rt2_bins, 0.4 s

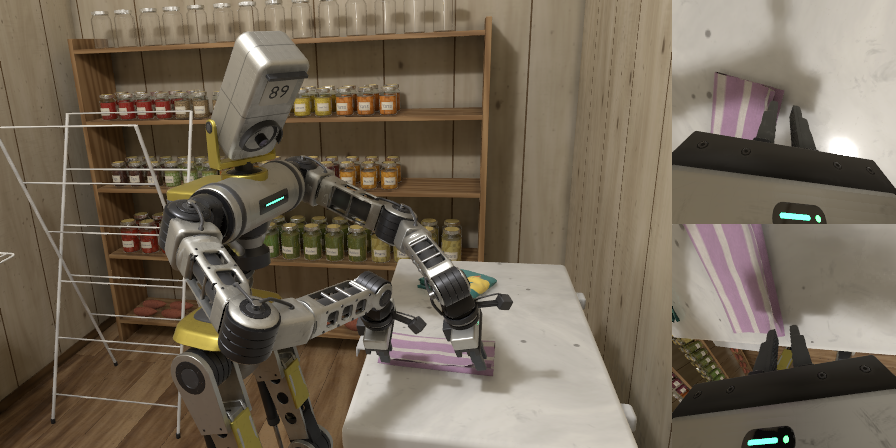R 370 -11 899, -6 46 -89, 17 -87 -46, 18. L 562 28 901, 22 36 -90, 18 -93 -33, 18. Base. Camera 770 -1038 1535, -42 86 -30, 90 43 -4

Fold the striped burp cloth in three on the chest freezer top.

0 129 124 135 105 122 128 206 128 126 136 106 130 131 212 128 128 128
